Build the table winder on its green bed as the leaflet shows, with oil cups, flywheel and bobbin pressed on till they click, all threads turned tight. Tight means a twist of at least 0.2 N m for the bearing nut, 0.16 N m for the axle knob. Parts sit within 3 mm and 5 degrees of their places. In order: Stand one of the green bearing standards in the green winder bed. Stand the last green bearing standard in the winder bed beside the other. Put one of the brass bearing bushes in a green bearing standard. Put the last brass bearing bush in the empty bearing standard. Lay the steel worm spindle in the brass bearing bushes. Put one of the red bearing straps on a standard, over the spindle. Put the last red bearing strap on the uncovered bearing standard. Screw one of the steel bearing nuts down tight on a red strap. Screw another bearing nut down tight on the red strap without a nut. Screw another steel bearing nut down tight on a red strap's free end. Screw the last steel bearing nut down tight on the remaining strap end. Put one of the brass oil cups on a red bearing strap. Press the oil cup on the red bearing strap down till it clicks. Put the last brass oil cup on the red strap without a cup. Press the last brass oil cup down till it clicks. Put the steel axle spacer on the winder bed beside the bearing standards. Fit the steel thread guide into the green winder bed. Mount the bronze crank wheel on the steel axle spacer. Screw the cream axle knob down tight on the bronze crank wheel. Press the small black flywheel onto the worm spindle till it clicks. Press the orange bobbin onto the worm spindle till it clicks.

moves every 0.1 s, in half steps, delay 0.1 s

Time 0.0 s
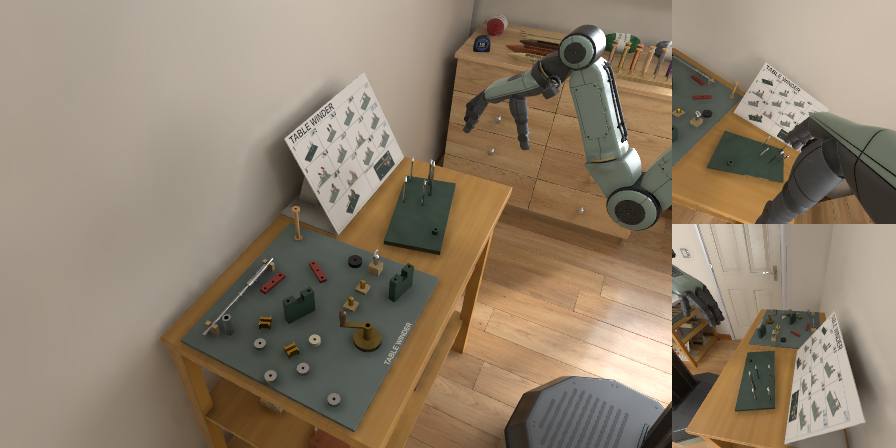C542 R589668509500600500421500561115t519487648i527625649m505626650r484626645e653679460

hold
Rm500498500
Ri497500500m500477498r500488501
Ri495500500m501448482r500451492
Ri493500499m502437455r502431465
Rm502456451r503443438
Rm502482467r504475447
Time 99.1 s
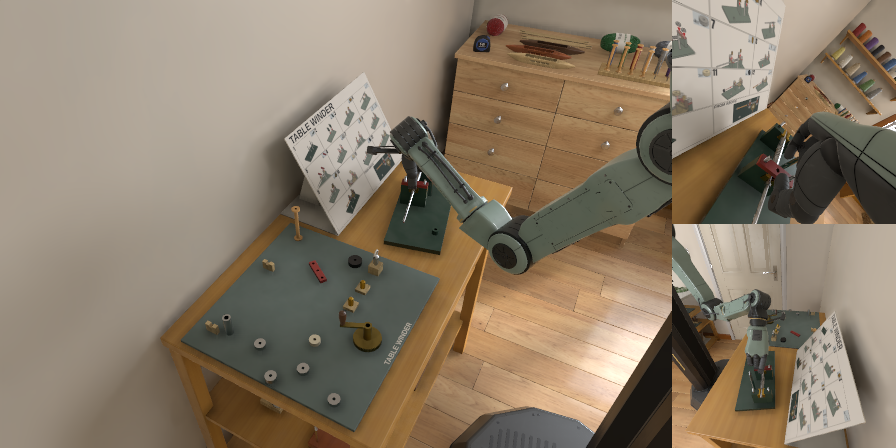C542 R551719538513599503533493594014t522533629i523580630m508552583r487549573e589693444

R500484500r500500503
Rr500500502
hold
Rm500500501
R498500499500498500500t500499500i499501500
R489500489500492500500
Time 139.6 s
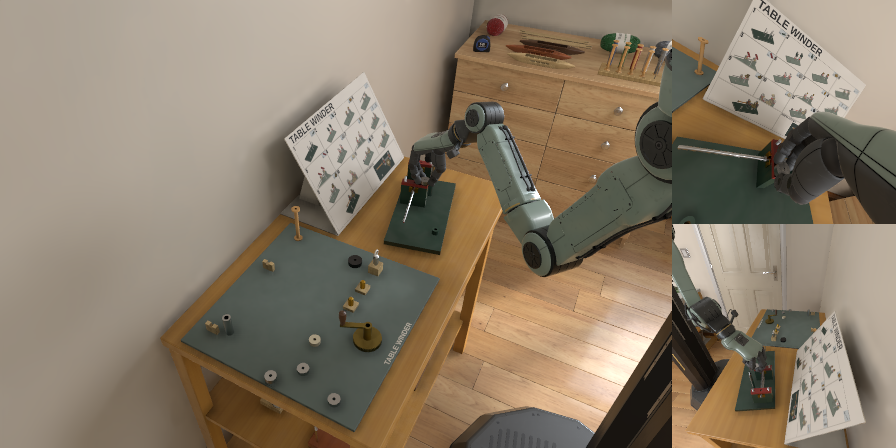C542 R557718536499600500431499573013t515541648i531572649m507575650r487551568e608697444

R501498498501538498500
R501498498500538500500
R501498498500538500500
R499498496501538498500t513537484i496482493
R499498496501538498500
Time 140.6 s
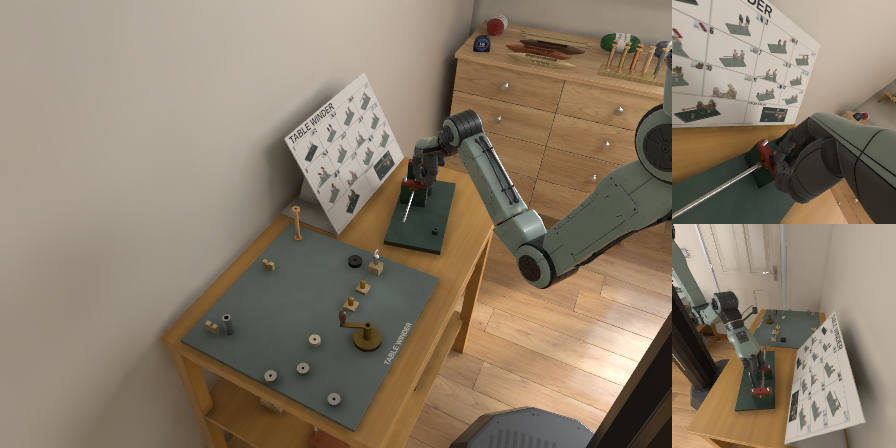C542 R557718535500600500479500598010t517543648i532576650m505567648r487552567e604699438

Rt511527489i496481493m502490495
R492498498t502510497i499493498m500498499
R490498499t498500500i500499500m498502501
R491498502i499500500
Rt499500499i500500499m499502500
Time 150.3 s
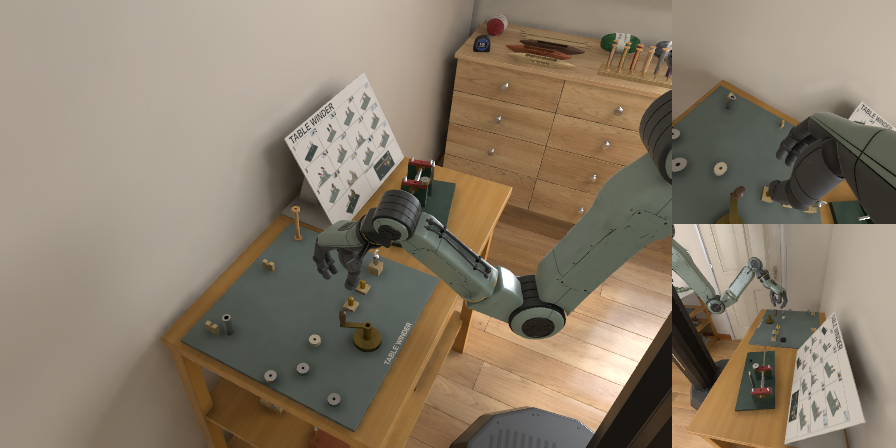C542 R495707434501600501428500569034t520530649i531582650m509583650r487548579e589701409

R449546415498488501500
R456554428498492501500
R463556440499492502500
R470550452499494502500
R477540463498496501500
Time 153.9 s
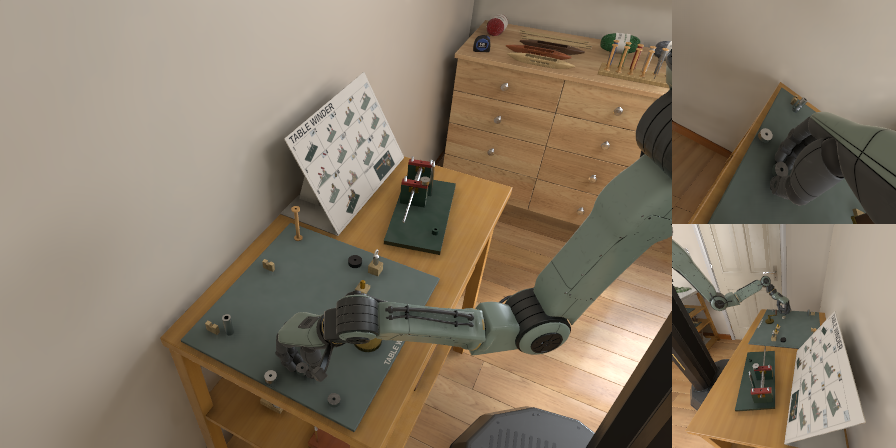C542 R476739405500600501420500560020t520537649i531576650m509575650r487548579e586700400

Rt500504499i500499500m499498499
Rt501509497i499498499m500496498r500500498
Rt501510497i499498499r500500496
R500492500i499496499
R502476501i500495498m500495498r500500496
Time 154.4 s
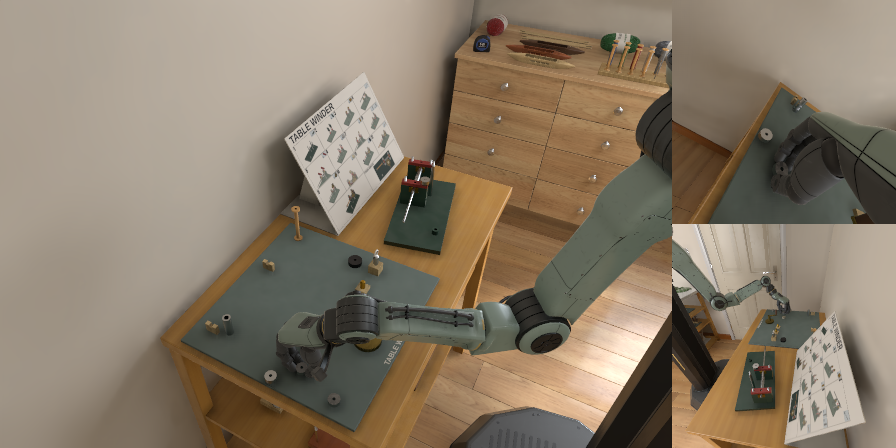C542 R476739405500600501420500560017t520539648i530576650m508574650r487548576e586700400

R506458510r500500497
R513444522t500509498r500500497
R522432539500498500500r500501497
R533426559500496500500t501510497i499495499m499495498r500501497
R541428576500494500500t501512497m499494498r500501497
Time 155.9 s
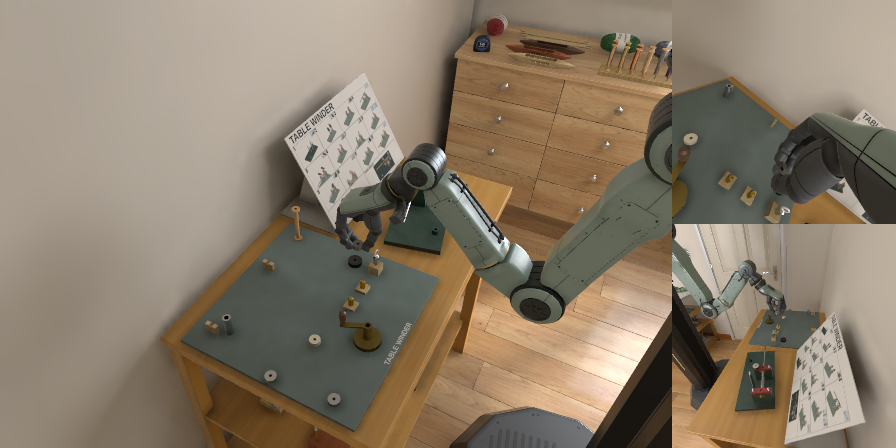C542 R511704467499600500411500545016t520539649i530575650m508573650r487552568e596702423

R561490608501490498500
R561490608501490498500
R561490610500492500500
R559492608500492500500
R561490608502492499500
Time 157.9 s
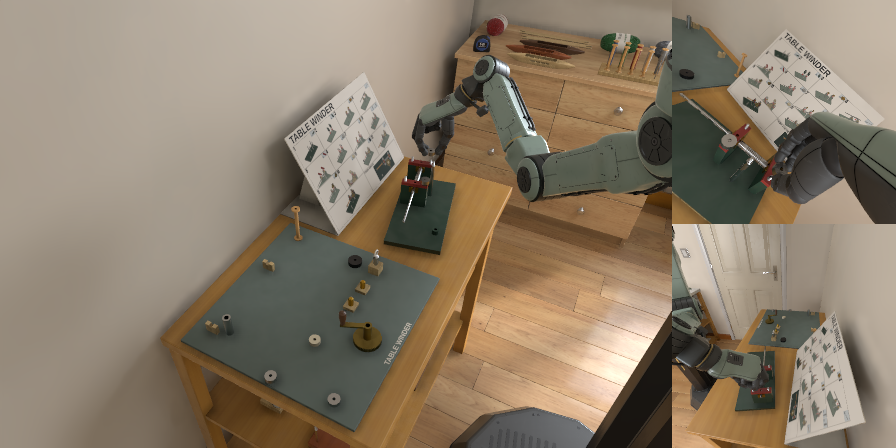C542 R564711561500600500402500522015t520539649i530575650m508573650r487552568e609675477

hold
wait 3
R501498498
hold
R501500498
hold
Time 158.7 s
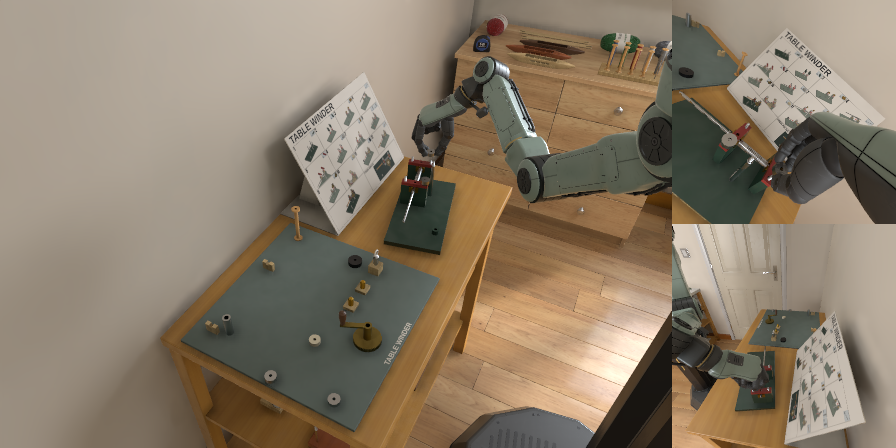C542 R564711560500600500402500522015t520539649i530575650m508573650r487552568e609676476

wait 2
R502504501
R504508501
R504510499
R502510499
R500510500
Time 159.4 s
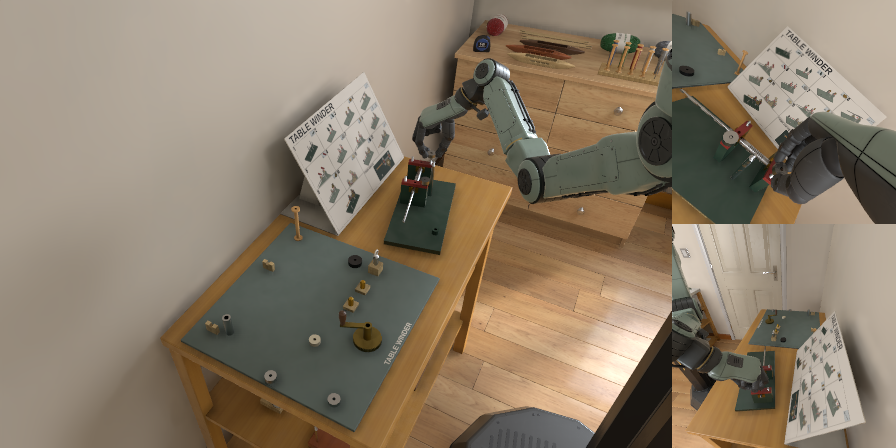C542 R565713560500600500402500522015t520539649i530575650m508573650r487552568e610676476

R500508500498500499500t500511497i499493498
R500508500
R500506500
R500506500
R501508498
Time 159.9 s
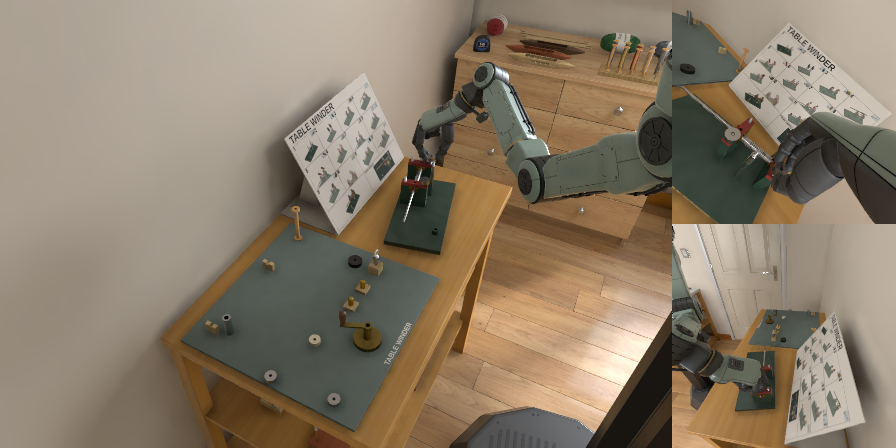C542 R565716560500600499402500522015t519539649i531575650m508573650r487552568e610676476

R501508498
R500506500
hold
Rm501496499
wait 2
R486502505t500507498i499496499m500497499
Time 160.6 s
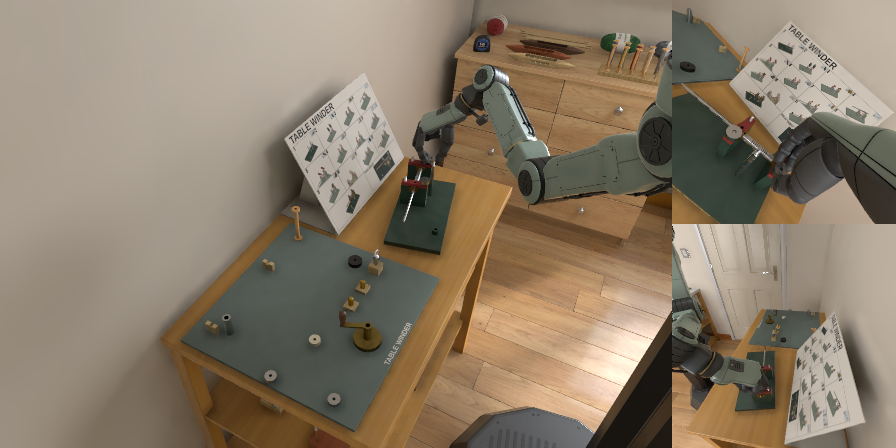C542 R565717560500600500402500522016t519539649i531574650m508573650r487552568e610676476

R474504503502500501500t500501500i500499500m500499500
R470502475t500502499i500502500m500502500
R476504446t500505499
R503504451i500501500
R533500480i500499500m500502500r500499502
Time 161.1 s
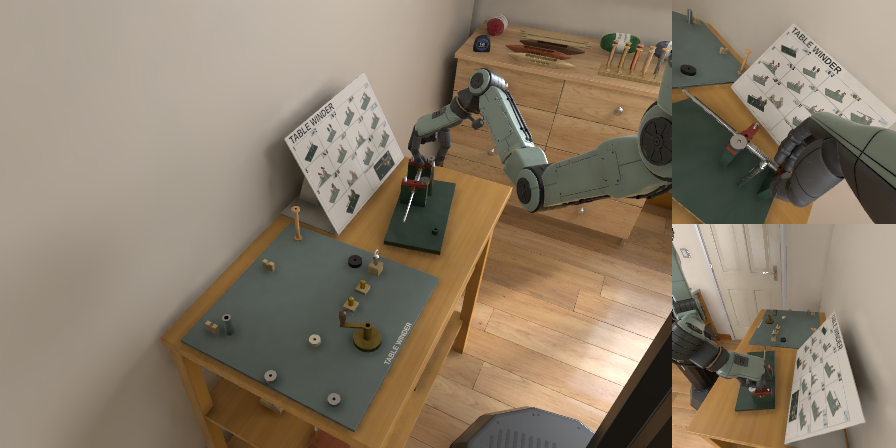C542 R561718555500600500402500522020t519535649i531574649m508573649r487552568e608681471

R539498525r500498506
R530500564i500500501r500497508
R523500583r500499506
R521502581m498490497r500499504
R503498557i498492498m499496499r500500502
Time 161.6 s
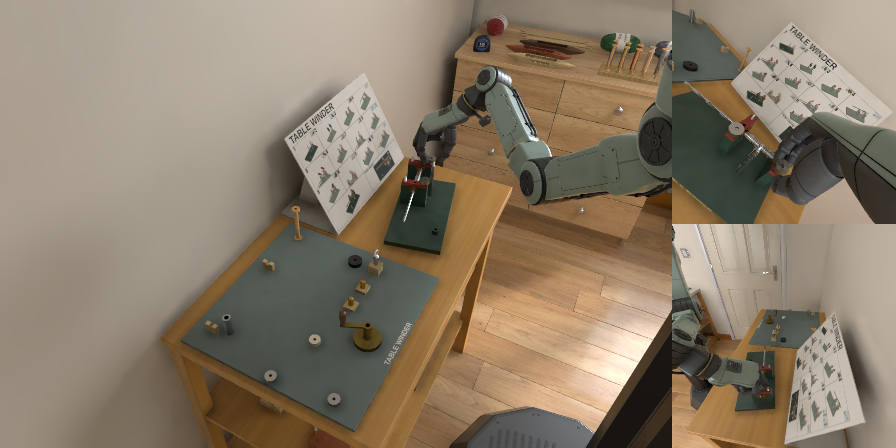C542 R566718563499600500402500521023t519538649i532582652m509577650r487549576e611675478

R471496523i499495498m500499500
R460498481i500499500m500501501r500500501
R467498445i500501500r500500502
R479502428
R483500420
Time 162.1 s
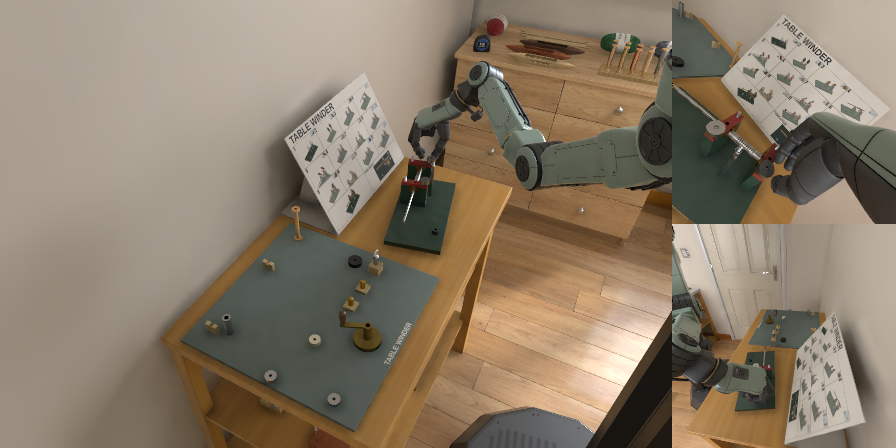C542 R562717563500600501403500522020t513535649i530574650m508574650r487549579e608676476

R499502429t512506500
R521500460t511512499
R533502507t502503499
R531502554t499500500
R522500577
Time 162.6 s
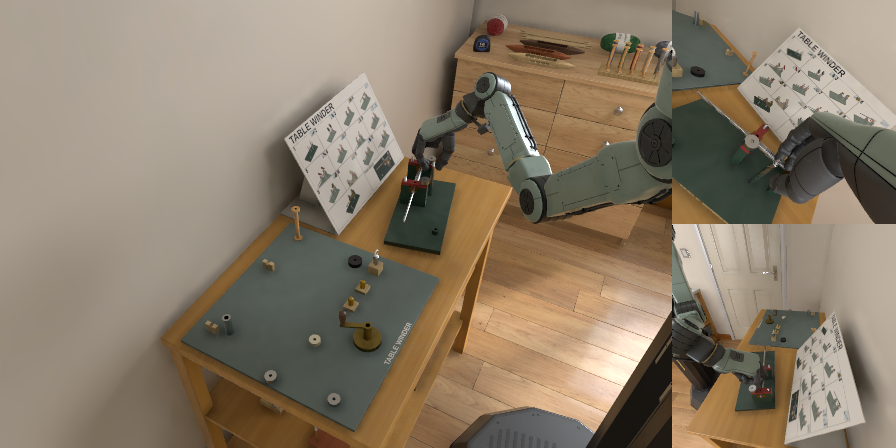C542 R565718554500600501402499522019t521539648i530574650m508579651r487549579e610680472

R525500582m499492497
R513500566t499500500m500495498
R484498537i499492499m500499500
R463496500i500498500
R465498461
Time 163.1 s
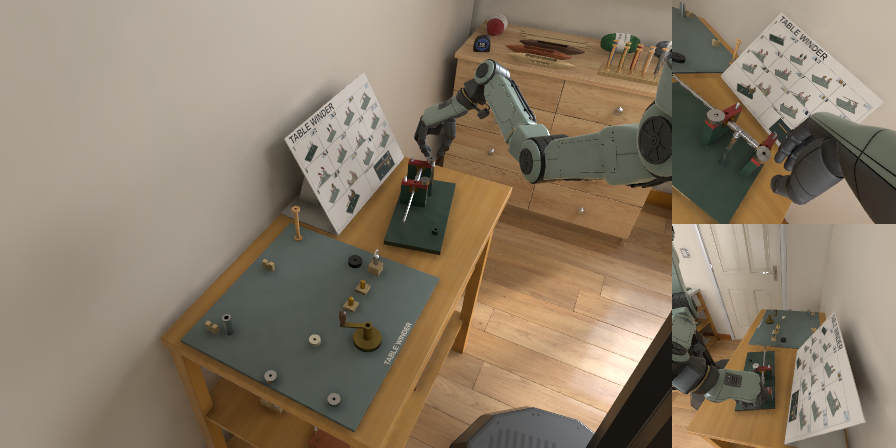C542 R567718570500600499402500522017t519538649i530574650m508574650r487549579e610667484

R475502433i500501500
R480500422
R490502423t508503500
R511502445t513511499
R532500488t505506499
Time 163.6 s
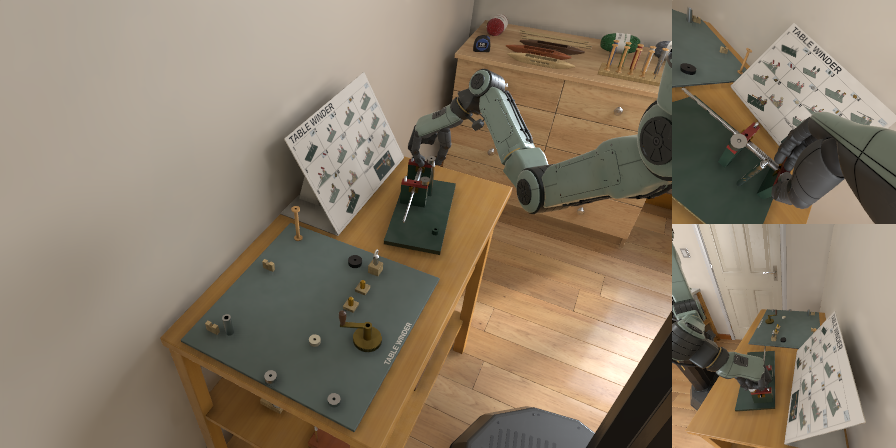C542 R561718553500600501402499522019t519536649i530574650m508574650r487549579e609683469

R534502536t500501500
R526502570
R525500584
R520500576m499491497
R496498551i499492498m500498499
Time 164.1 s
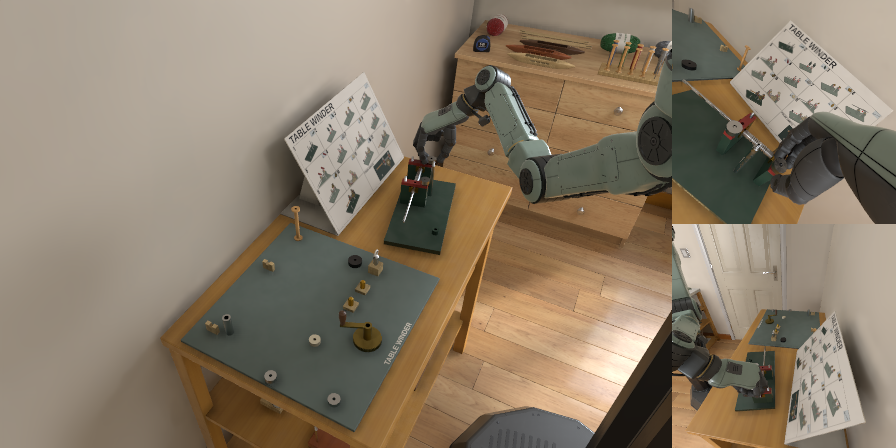C542 R567718566500600500402500521020t520538649i531580651m508575650r487549579e611670482

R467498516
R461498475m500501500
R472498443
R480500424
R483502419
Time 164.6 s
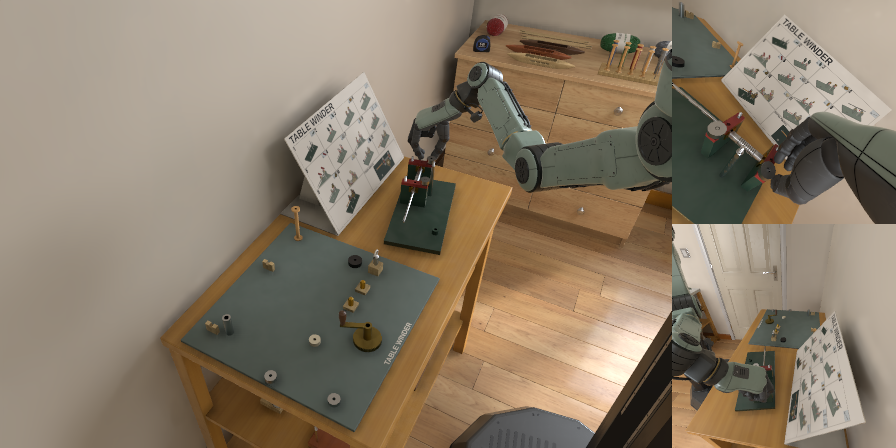C542 R562718565500600501402500522018t516537649i531574650m508574650r487549579e608673479

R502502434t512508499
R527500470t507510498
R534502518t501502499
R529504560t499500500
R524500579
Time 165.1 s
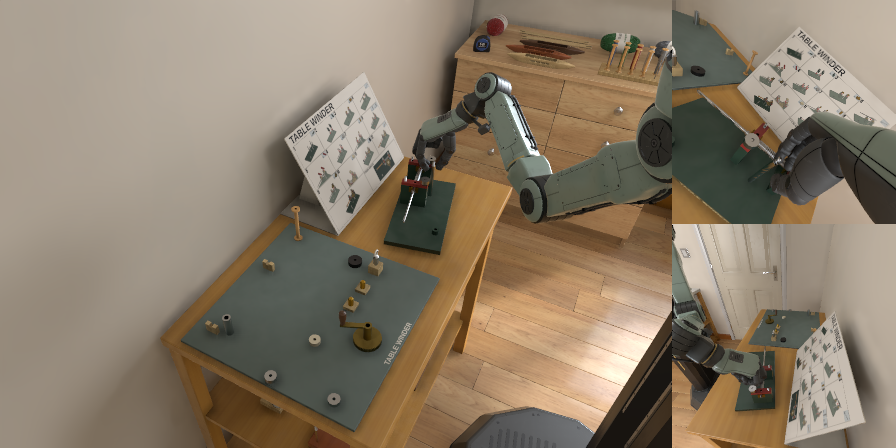C542 R565718555499600501402499521019t521539648i531574650m509580651r487549579e610679473

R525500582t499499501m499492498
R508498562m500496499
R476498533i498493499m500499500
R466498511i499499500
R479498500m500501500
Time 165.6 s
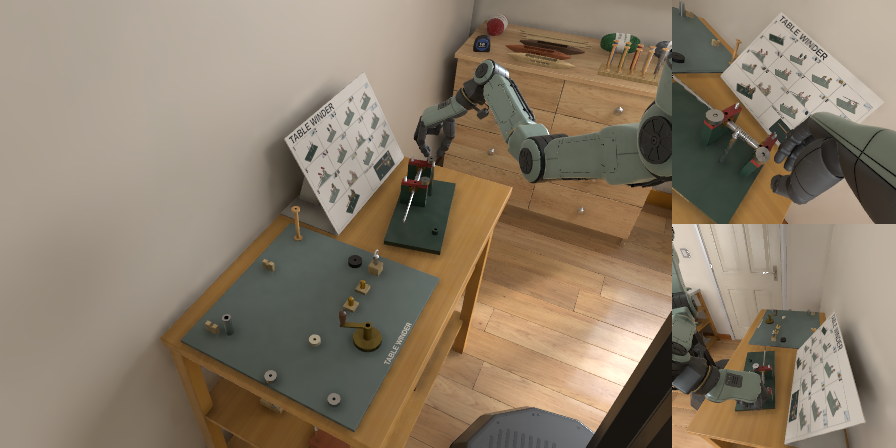C542 R565718571500600500402500522017t520538649i531573650m508574650r487549579e609666485

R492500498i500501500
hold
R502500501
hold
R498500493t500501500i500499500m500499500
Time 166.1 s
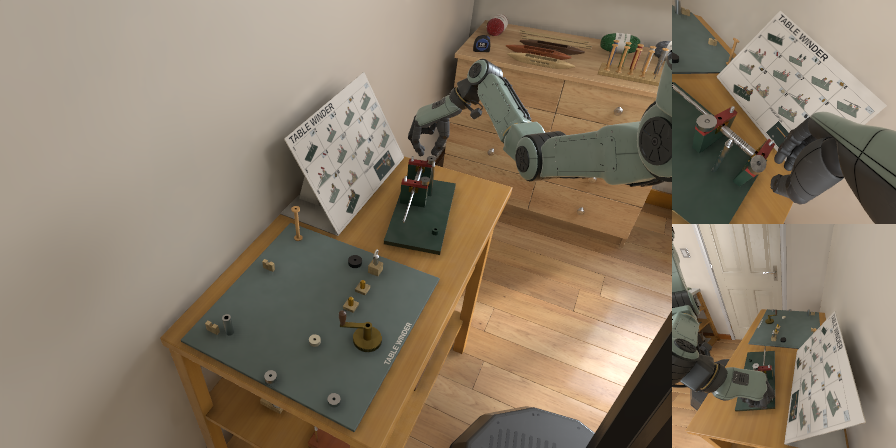C542 R564718571500600500402500522018t519538649i530574650m508575650r487549579e608667484

R493500465
R488498439498500499500
R483498425
R485500421
R501502436t511509499
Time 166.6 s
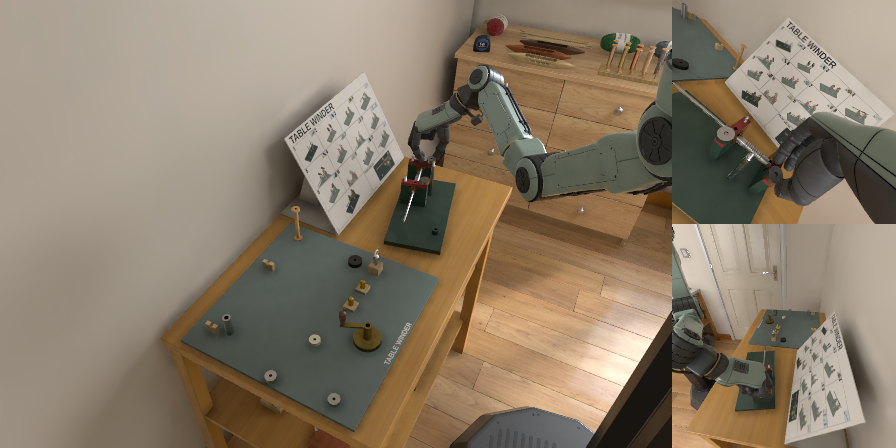C542 R562718558500600500403500522026t511529650i530573650m508574650r487549579e608680472

R526500474t506509498
R533500524t501502499
R528502564
R523500581
R524500579m499491497
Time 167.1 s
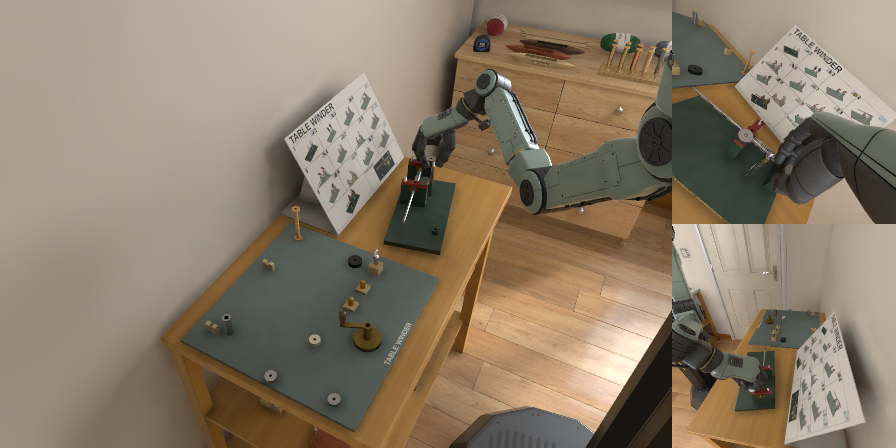C542 R566718560500600499402500521020t520540648i531577651m509580652r487549579e610675478

R507498558t499499501
R477498529i499494499m500499500
R464498488i500499500m500501501
R469498448
R477502425502500501500
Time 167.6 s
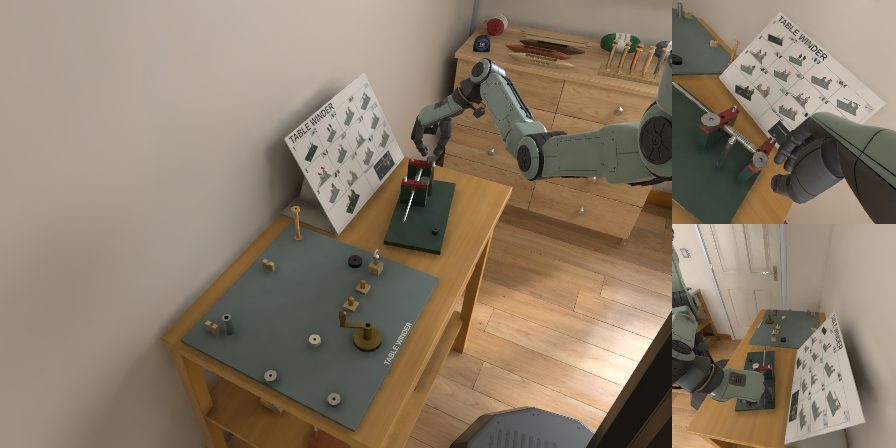C542 R564718569500600499402500522016t519538649i530573650m508573650r487549579e609668483

R483500420
R494502430t510506500
R516502459t510512498
R532502503t503504499
R530502550t500500499
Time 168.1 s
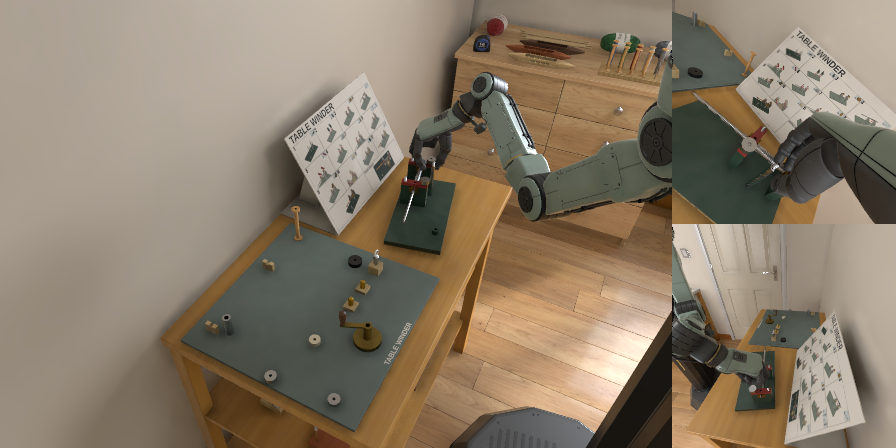C542 R563718552500600501402500522016t520539649i530573650m508574650r487549579e609683469

R523500575t498498500
R525500582m499493498
R516500569m500493498
R491500541i499492498m500499499
R467498505i500498499
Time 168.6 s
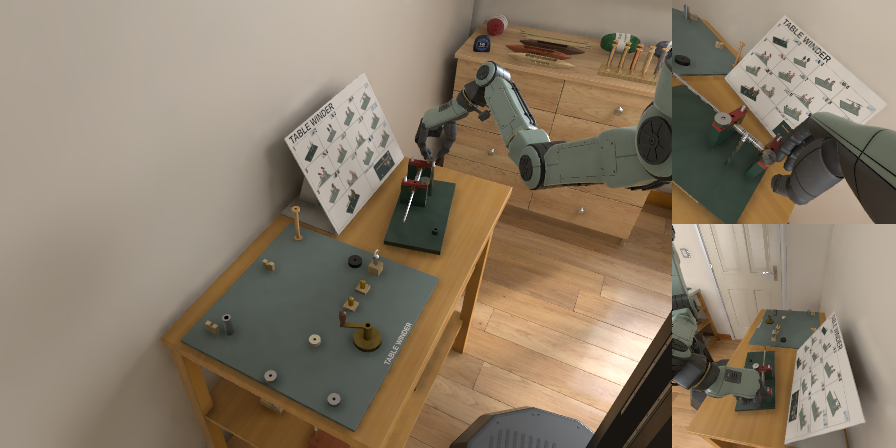C542 R568718570500600499402500522016t519538648i531574650m508573650r487549579e610667484

R465498463
R473500434i500501500
R480500422
R488502422t507503500
R507502444t512511499
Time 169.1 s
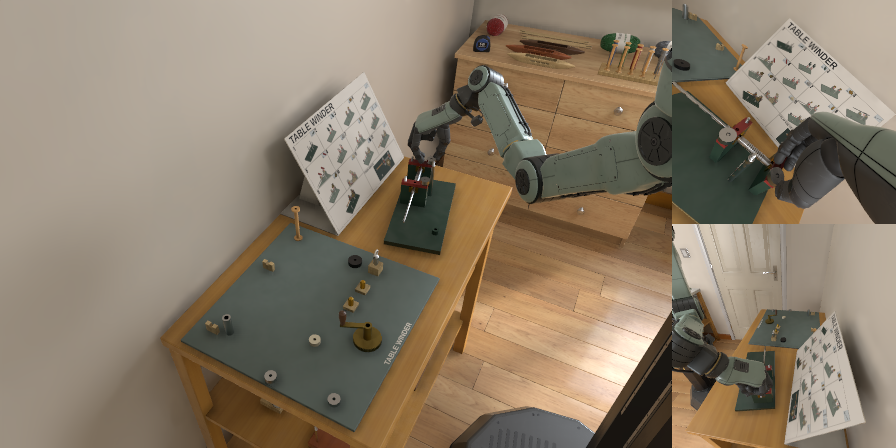C542 R562718557500600500402500522025t513529649i531573650m508574650r487549579e608681471

R528500483
R533502532t501501500
R527502568t499499500
R523500581
R522502577m499491497
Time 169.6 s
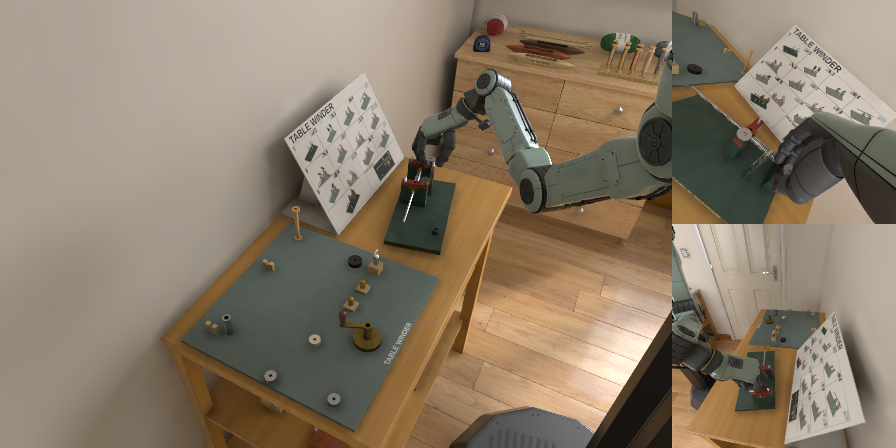C542 R566718561499600499402499521021t520539648i532578651m509578651r487549579e611674478

R502500554i498492498m500497499
R471498521i499495499m500500501
R464498480i500499500
R472500443m500501500
R480500424
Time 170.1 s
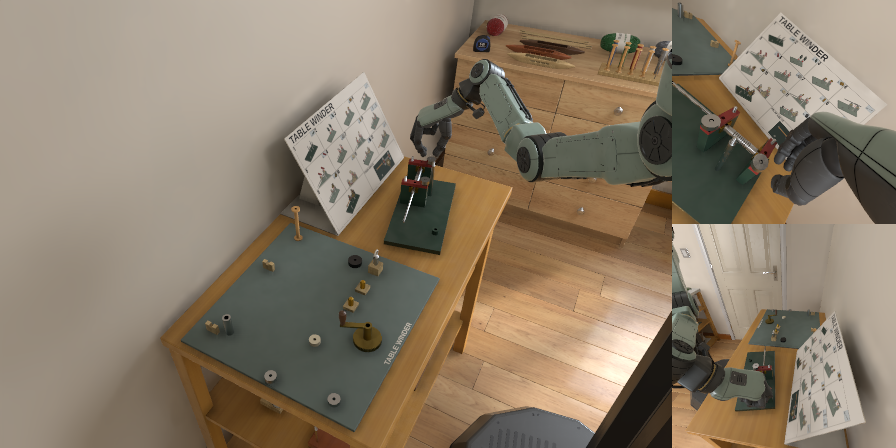C542 R563718567500600499402500522016t520538648i531573650m508574650r487549579e608673479

R483500420
R498502433t510508500i500501500
R522502467t507511499
R532502513t502503500
R528502556t499500500
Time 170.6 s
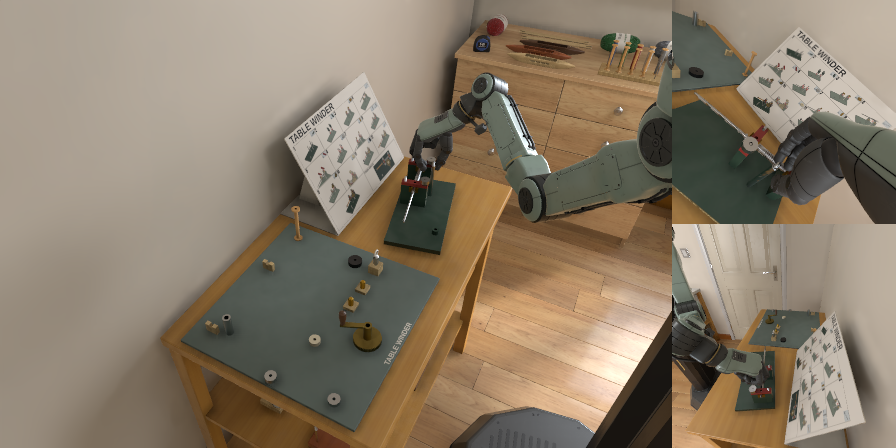C542 R564718552500600501402500522015t521540648i531574650m508574650r487549579e610682470

R510500555
R495502526t499499500m499492498
R491500504m499492498
Ri500498500
R498500499
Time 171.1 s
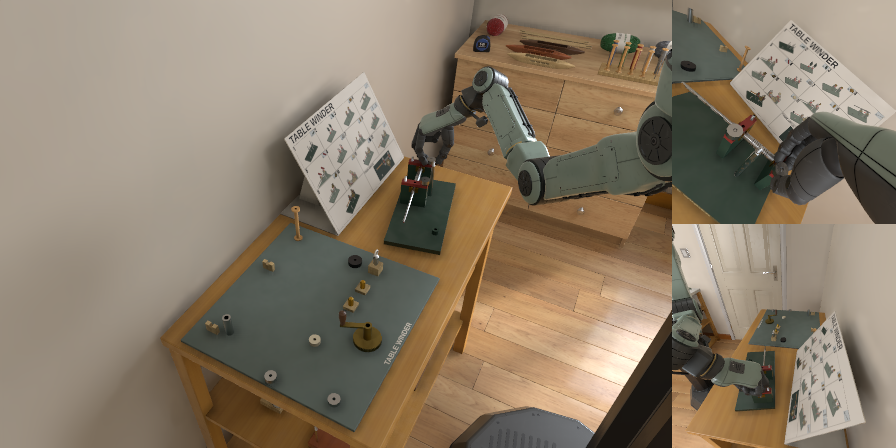C542 R565718560500600500402500522019t520537649i531575650m508574650r487549579e610677476

R498502499i499498500m500497499
R496500499t500503499
hold
Rt500505499
R496500499
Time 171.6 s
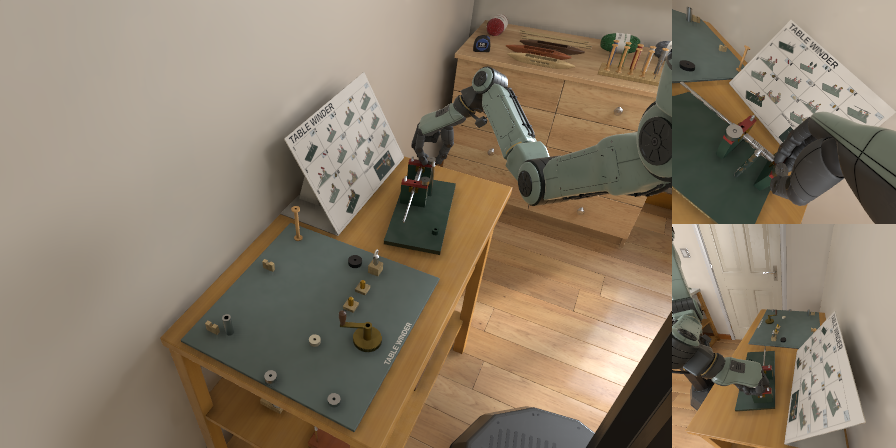C542 R564718560500600500402500522018t519535649i530573650m508572649r487549579e610677476

Rt500506499
Rt500507499i500499500m500499500
hold
Rt500508499m501500500
Rt501514496i500494498m500495498
Rt503527491i499488496m499489495r500500497
Rt505540483i497482493m499482491
Rt505541481i497482492m499482491r500500496
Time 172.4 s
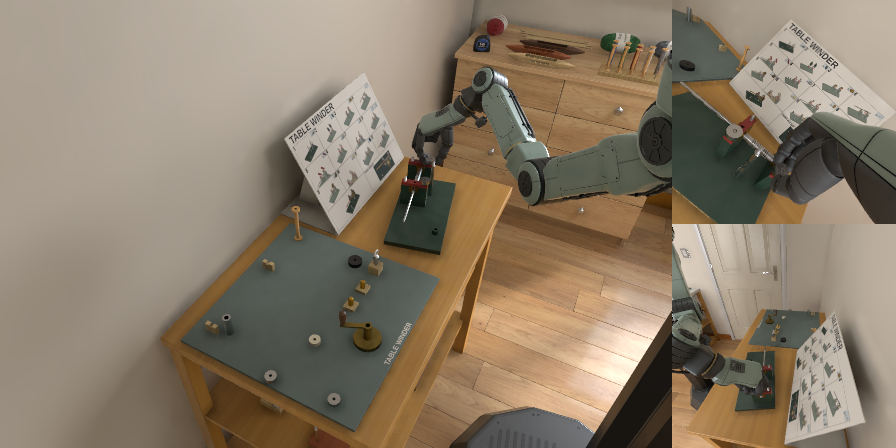C542 R564718560500600500402500522014t519538649i531571650m508571649r487549577e609677476

R497500497t505541482i496482493r500500497
R502500494r500500497
R504500493500504500500i496482493r500500497
R502500494500518500500i497480492r500501497
R502500494500530500500r500501497
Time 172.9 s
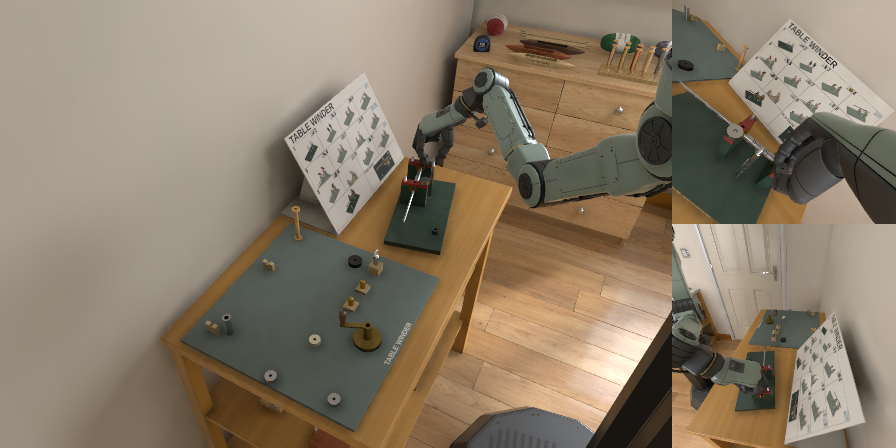C542 R565718560500600500403500525013t518539649i531572650m507571649r487549573e610678475

R502500494501536498500
R502500494501536498500m500481491r500501497
R500500494500536500500
R500500494498538499500
R500500492498538499500t509538483m498480490r500501499
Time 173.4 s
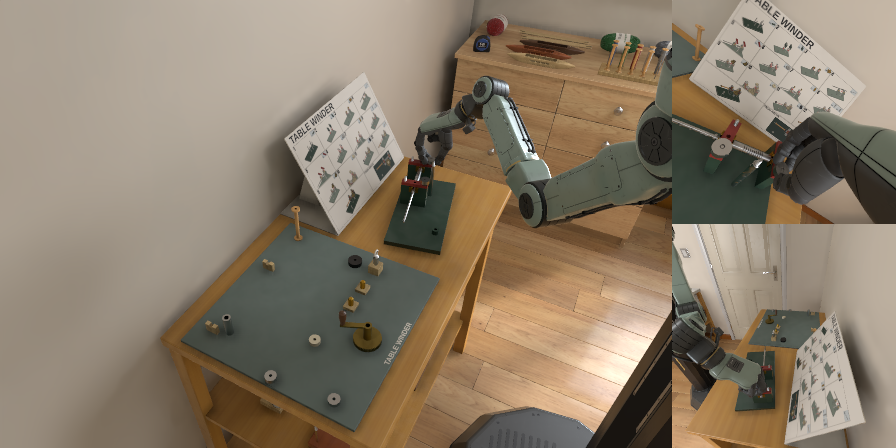C542 R565718560500600500417500556013t516540648i532571650m509573650r487551568e609684466

R500500492500536500500
R498500493501536498500
R498500493501536498500
R498500493498536499500t510537483
R498500493498536499500
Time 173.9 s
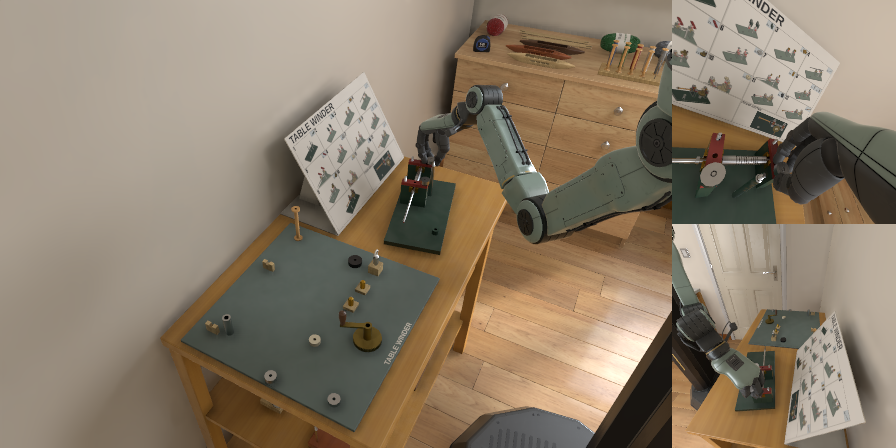C542 R565718560500600500441499581012t517541648i532571650m506572650r487551568e607689459

R496500493501536498500
R496498493501532498500
hold
R497500495498504499500i495479491m501479490
hold
